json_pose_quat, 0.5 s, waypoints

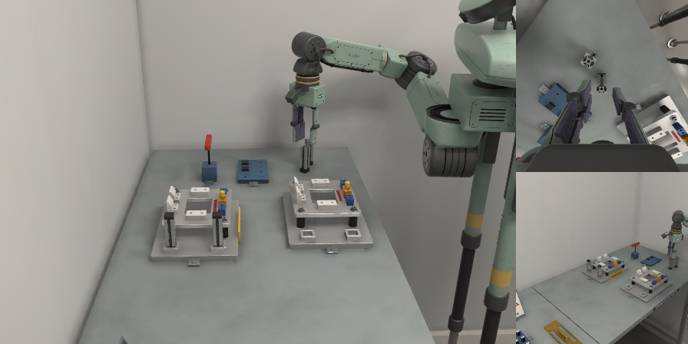R 579 -169 110, 0 0 -100, -84 54 0, 36. Base. Camera 527 1350 669, 11 -91 -40, -99 -12 -1
{"arm": {"position": [0.579, -0.169, 0.110], "rotation": [0.001, -0.479, 0.878, 0.000], "gripper": 0.036}, "base": [0.000, 0.000, 0.000]}

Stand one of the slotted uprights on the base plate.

{"arm": {"position": [0.579, -0.170, 0.064], "rotation": [0.001, -0.483, 0.876, 0.000]}}
